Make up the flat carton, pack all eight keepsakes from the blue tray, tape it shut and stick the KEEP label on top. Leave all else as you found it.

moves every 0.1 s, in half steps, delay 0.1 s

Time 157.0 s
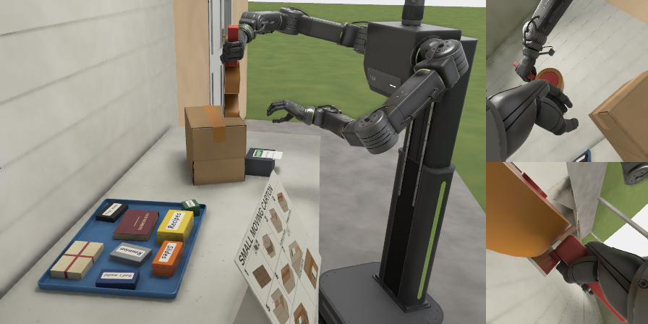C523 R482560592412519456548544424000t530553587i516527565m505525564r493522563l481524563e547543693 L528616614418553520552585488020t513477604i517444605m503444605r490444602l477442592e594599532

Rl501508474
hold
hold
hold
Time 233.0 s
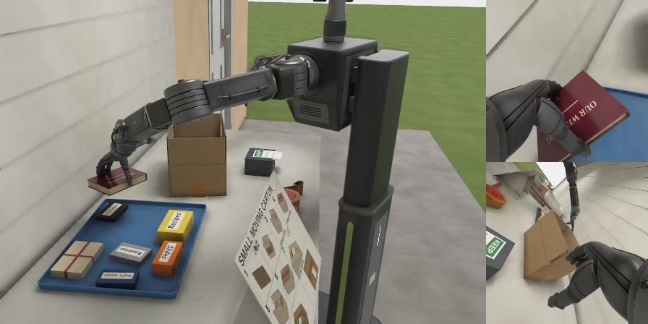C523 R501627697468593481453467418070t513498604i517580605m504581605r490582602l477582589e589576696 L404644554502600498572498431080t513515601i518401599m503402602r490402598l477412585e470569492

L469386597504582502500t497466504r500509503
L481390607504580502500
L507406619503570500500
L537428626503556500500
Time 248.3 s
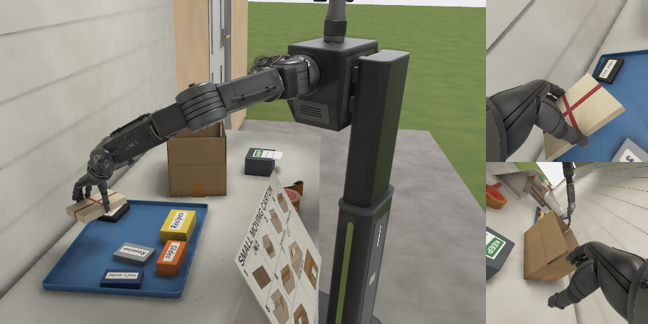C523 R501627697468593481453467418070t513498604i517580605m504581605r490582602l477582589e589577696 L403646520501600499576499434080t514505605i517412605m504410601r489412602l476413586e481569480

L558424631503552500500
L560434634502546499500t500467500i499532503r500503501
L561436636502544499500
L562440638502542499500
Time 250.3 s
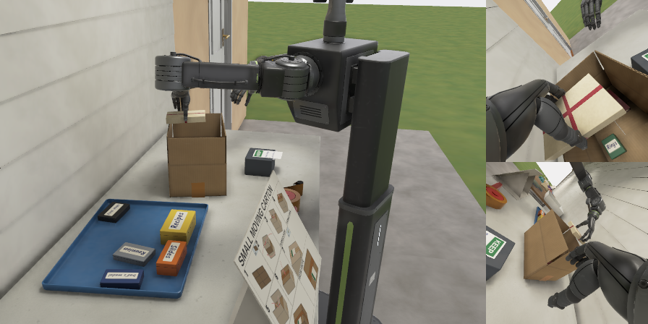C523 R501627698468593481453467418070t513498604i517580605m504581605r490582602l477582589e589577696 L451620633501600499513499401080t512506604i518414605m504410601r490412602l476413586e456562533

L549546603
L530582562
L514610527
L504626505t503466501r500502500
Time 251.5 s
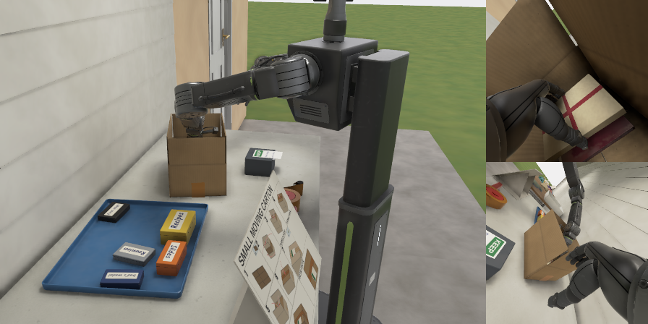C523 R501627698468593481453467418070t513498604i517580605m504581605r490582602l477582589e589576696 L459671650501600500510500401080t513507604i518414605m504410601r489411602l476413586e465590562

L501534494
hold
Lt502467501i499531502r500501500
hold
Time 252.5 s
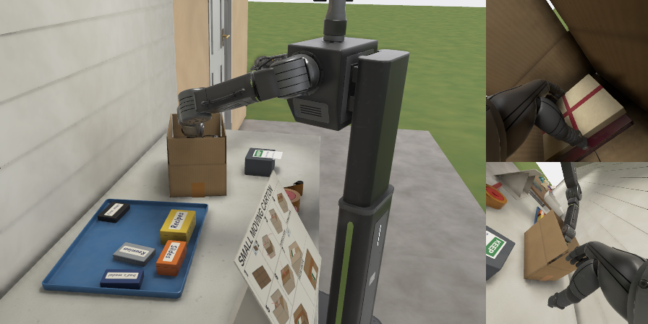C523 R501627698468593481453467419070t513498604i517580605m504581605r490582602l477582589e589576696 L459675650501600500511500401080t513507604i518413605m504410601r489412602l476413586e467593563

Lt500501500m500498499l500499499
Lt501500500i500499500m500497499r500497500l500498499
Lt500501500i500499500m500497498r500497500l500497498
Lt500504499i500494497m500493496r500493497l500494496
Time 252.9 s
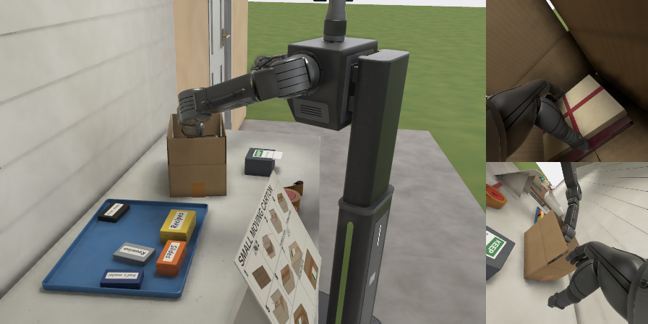C523 R501627698468593481453467419070t513498604i517580605m504581605r490582602l477582589e589576696 L459675650501600500511500401080t514510603i518411604m504407600r489410602l476411585e467593562

Lt499509496i500491495m500492497r500494497l500497497
Li500494496l499495496
Lt500504497i500498498m499497500
L502494496t500501499m499500502
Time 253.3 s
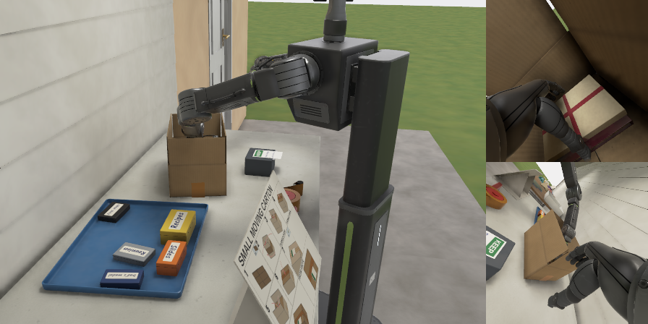C523 R501627698468593481453467419070t513498604i517580605m504581605r490582602l477582589e589576696 L459675650501600500511500401080t513518600i518404600m504400597r489404599l477409584e467593562

L502478496498502501500t500499500m500502503
L503452493t500499500m500503503
L503418493m500504503
L503386493e470432475
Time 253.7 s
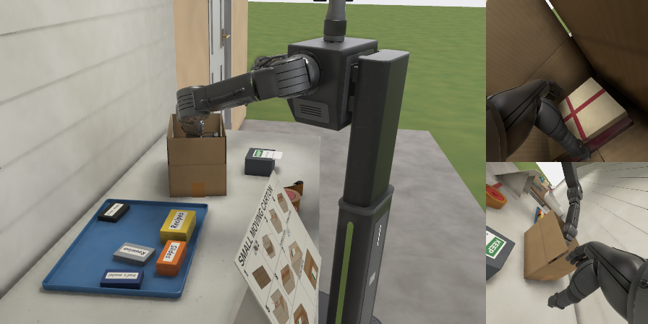C523 R501627698468593481453466419070t513498604i517580605m504581605r490582602l477582589e589576696 L459669649500600500510500400080t513517600i518405600m503402601r489404599l476408583e465589561

L502362496e469418478
L502346496l500497498e472410475
L503340498e478412476
L501338494t500498502i500500501m500503502r500504502l500506504e484414477
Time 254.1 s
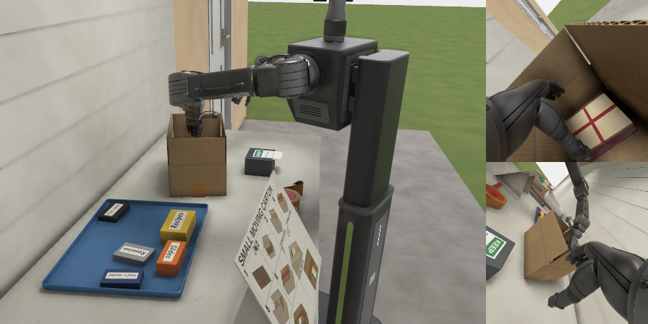C523 R501627698468593481453466419070t513498604i517580605m504581605r490582602l477582589e589576696 L459645649500600500510500401080t513517600i518405600m503404602r489404599l476406582e460575556

L494342482497500500500t500492504i500506504m500509503r500509503l500508506
L485356462495500496500t500488504i500510505m500512503r500512503
L465396421490498493500t500492503i500511504m500505502r500504502l500504502
L447440383483498490500t500497501i500505502m500503501r500504500l500502501
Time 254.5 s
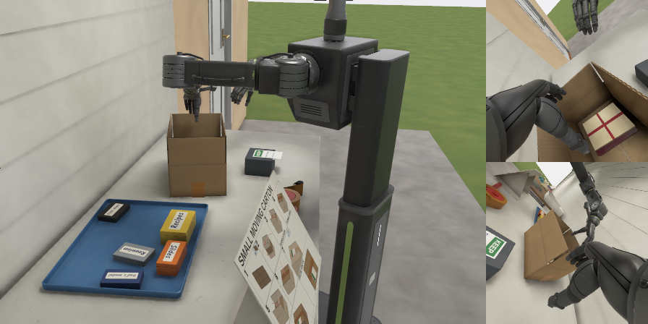C523 R501627698468593481453466419070t513498604i517580605m504581605r490582602l477582589e589576696 L456622644501600498510498401080t513508604i518413605m503414605r489414602l477416588e457563548

L435472355479496488500i500503500m500503500r500502500e493486394
L428486342479496488500t500499500i500502500e499490390
L429492339478496486500t500497500e506492392
L429492339478496486500e510496401
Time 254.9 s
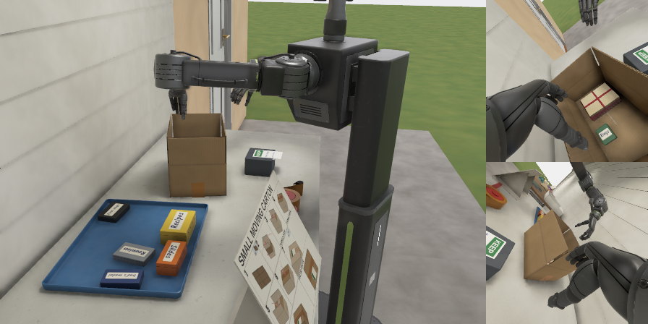C523 R501627697468593481453467418070t513498604i517580605m504581605r490582602l477582589e589576696 L445618620507599487512486402077t513506604i518417605m503417605r489416602l477418589e457561529

L429492339478494486500e515498408
L429492339478494486500
L430496338479494488500
L435500338479492488500
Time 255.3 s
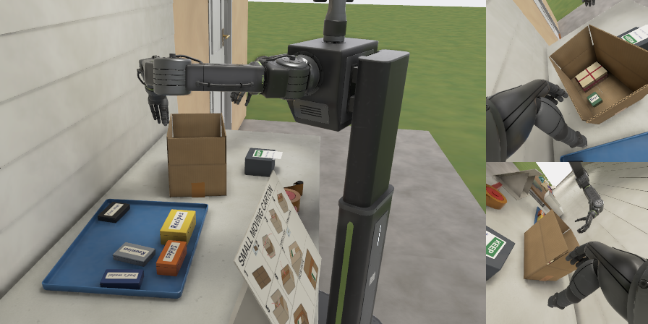C523 R501627698468593481453467418070t513498604i517580605m504581605r490582602l477582589e589577696 L434617593515596476514474404075t513505604i518417605m503417605r489416602l477418589e460561514

L452514335483484490500
L473530332487474492500
L495546329492464496500e559514391
L508554329496460498500
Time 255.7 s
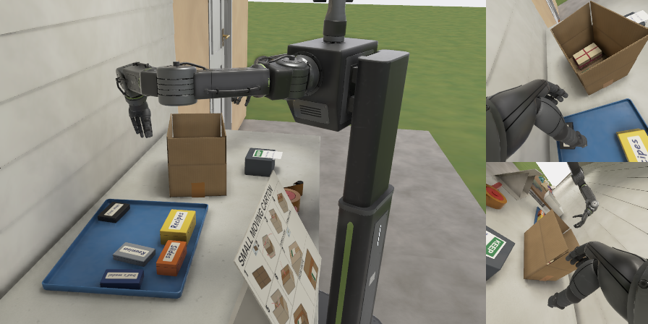C523 R501627698468593481453467419070t513498604i517580605m504581605r490582602l477582589e589577696 L428620570522593472522467408075t513504604i518417605m503417605r489416602l477418589e464563503

L516560331499456498500
L518560334500456500500
L519562336500456500500
L521562337497454500500
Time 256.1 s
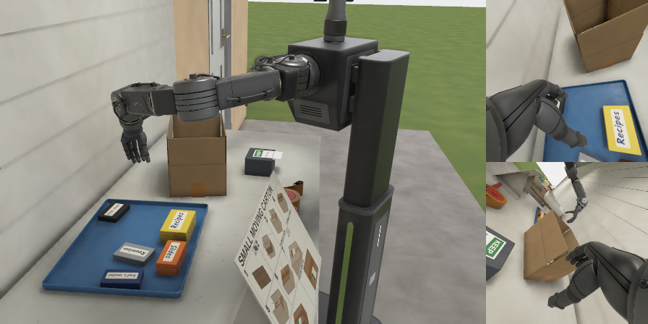C523 R501627697468593481453467418070t513498604i517580605m504581605r490582602l477582589e589576696 L430631539529593479546467418075t513504604i518417605m503417605r489416602l477418589e481566480

L530570343497448500500
L540578350497440500500
L557590363500430500500e592504446
L569598374500422500500e589504453
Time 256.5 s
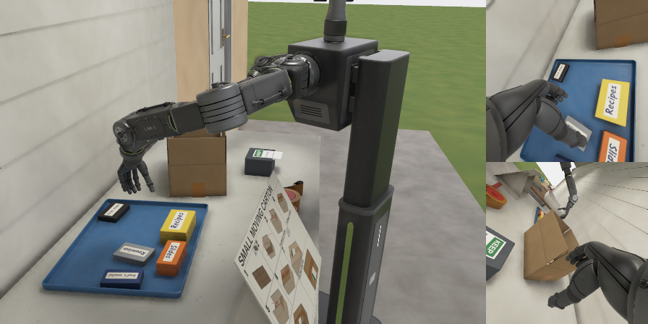C523 R501627697468593481453467418070t513498604i517580605m504581605r490582602l477582589e589576696 L436644514535593489570466438075t513504604i518417605m503417605r489416602l477418589e496567469

L577602385500418500500e579500463
L577598395498422501500e565496473
L560584422498440501500e537498486
L540566449498462501500
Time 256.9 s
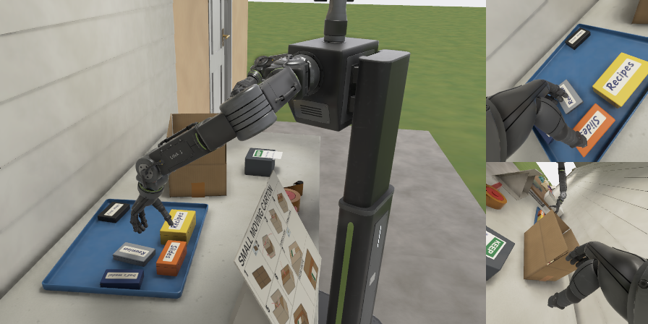C523 R501627697468593481453467418070t513498604i517580605m504581605r490582602l477582589e589576696 L448660497537593505590466474075t513505604i518417605m503417605r489416602l477418589e507567464

L521542475500480500500
hold
hold
L502500499
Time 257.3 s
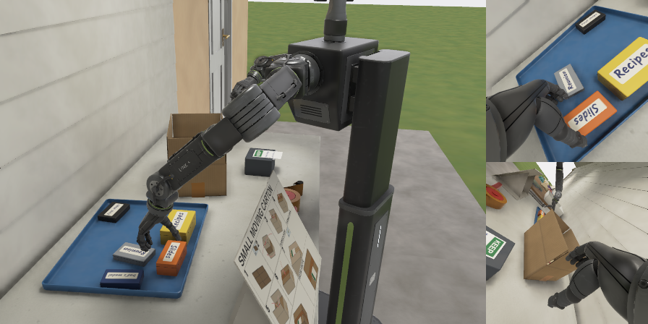C523 R501627697468593481453467418070t513498604i517580605m504581605r490582602l477582589e588576696 L450666494536593508592466482075t513505604i518417605m503417605r489416602l477418589e507567464

hold
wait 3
L500500500
hold
hold
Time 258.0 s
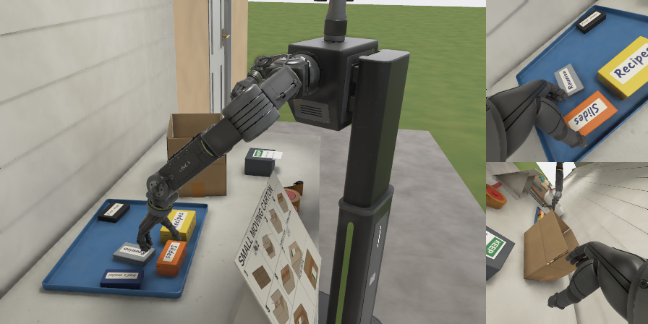C523 R501627697468593481453467418070t513498604i517580605m504581605r490582602l477582589e588576696 L450666494536593508592466482075t513505604i518417605m503417605r489416602l477418589e507567464

hold
L510498503
L517500507
L523500508501498502500
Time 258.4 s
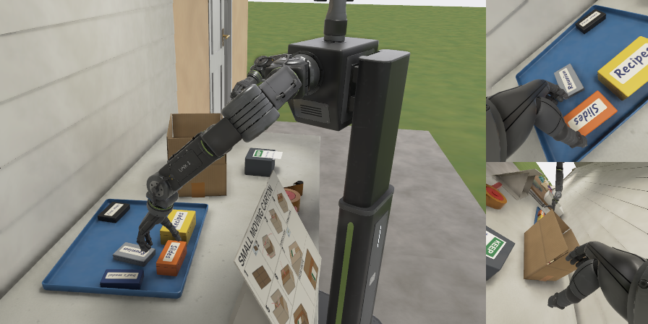C523 R501627697468593481453467418070t513498604i517580605m504581605r490582602l477582589e588576696 L451666494536593508592466482075t513505604i518417605m503417605r489416602l477418589e507567464

L522500506
L516500506
hold
hold
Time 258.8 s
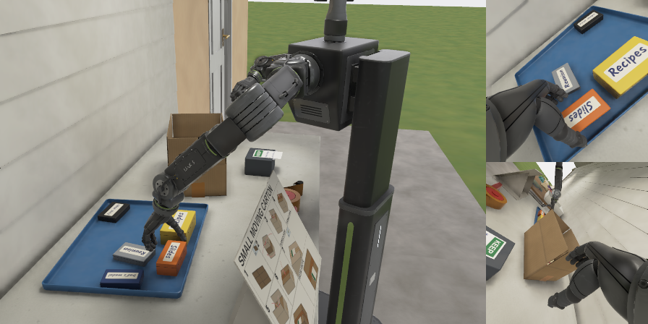C523 R501627697468593481453467418070t513498604i517580605m504581605r490582602l477582589e588576696 L454666496535593509593466482075t513505604i518417605m503417605r489416602l477418589e508567463

hold
hold
L502516499
L500536497e459496515
L500556497498498501500e437498526
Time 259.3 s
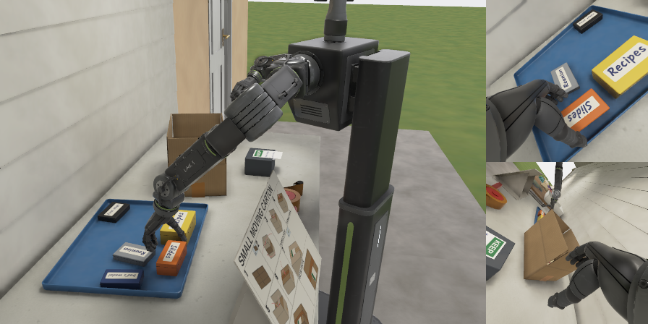C523 R501627697468593481453467418070t513498604i517580605m504581605r490582602l477582589e588576696 L454669496535593509593466482075t513505604i518417605m503417605r489416602l477418589e506567464

L500564497e427500533
L502556499e436504531
L504540499500500500500
L504522499
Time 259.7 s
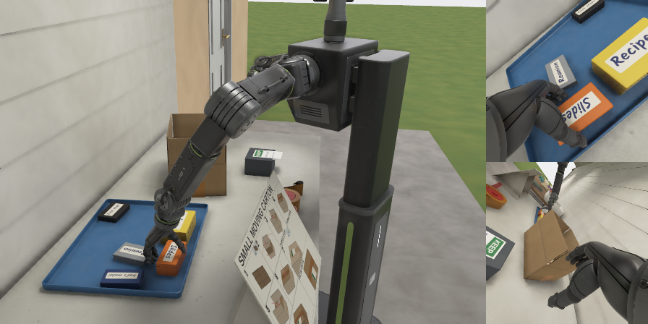C523 R501627697468593481453467418070t513498604i517580605m504581605r490582602l477582589e589577696 L453678495535593508593466483075t513505604i518417605m503417605r489416602l477418589e496567469

hold
L502502499
Lt500496500i500503500m500503500r500503500l500503501
Lt500493500i500505500m500505500r500505500l500505502
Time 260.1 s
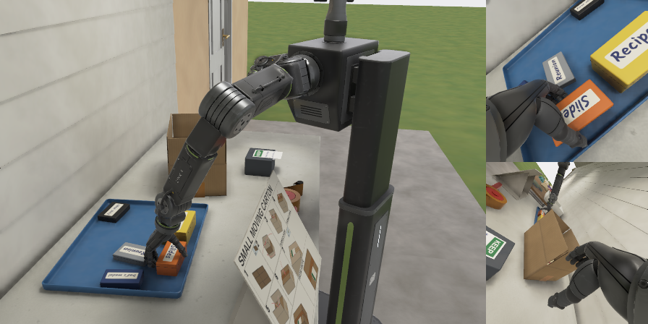C523 R501627697468593481453467418070t513498604i517580605m504581605r490582602l477582589e589577696 L454680495535593509593466483074t513504604i518417605m503417605r489416602l477419589e494568470

Li500505500m500505500l500505502
Lt500494500i500505500m500505500r500505500l499505501
Li500505500m500505500r500505500l499505500
Lt500499500i500505500m500505500r500505500
